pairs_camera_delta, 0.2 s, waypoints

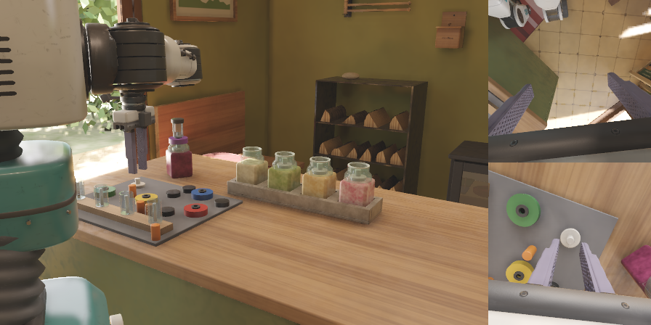R -300 13 1345, 0 97 26, 41 -24 88, 36. L -668 -80 849, 0 96 27, -94 9 -33, 128. Base. Camera 439, 0 -96 -27

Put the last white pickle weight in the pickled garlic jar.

R: position x=-3 y=+0 z=+2 rotation rx=+0.4 ry=+0.4 rz=+0.2 | L: position x=+0 y=+0 z=+0 | base forward=+0 left=+0 turn_left=+0.0
